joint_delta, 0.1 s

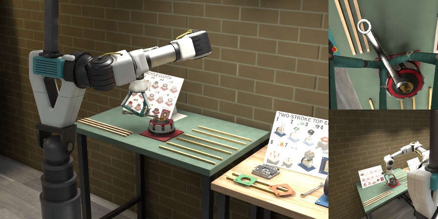R joints 113 41 -115 115 -88 71 -59, 462 -105 63, 6 0 -100, 64 -76 4, 7, tips 0 -5 166, 16 11 168, -6 2 168. Torso joints 260. Camera -1306 -1213 827, 83 46 -32, 48 -88 -1

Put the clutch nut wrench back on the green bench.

R529546503585455497587493t500503498i495496497m505498497
